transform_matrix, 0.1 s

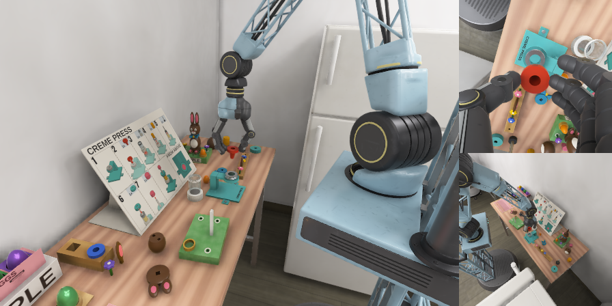R 528 -47 201, -6 9 -99, 79 61 1, 38, tips 0 -33 177, 30 38 178, 0 29 178, -30 38 178. Base. Camera 54 672 603, 50 -74 -45, -82 -57 3
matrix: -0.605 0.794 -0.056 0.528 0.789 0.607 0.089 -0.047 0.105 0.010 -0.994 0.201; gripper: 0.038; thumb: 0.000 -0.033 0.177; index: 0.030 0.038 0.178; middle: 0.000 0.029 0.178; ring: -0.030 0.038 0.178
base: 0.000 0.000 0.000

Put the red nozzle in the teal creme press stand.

matrix: -0.610 0.789 -0.070 0.527 0.785 0.614 0.075 -0.045 0.102 -0.009 -0.995 0.179; gripper: 0.023; thumb: 0.000 -0.025 0.175; index: 0.030 0.038 0.179; middle: 0.000 0.015 0.174; ring: -0.030 0.038 0.179
